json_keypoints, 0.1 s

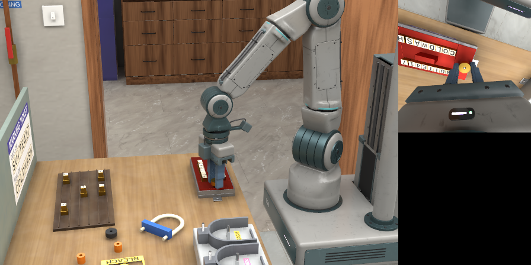R 343 15 42, 0 0 -100, -35 94 0, 28. Base. Camera 578 1313 737, -13 -91 -39, -99 14 0
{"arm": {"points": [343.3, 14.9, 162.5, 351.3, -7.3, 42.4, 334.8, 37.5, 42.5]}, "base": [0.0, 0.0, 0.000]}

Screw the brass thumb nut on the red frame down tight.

{"arm": {"points": [343.2, 15.2, 162.5, 346.0, 4.7, 42.6, 339.7, 24.0, 42.5]}}
